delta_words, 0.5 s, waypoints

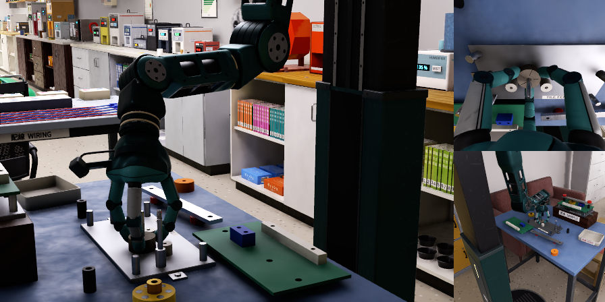R -132 334 918, 0 100 0, 5 0 100, 35, tips 0 -27 152, 22 12 152, -22 13 152. Base. Camera 1202, 0 21 98, 100 1 0

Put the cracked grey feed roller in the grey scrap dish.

R up 59 tipaway 0 close 15t500507498i493496497m508495497 B500500500
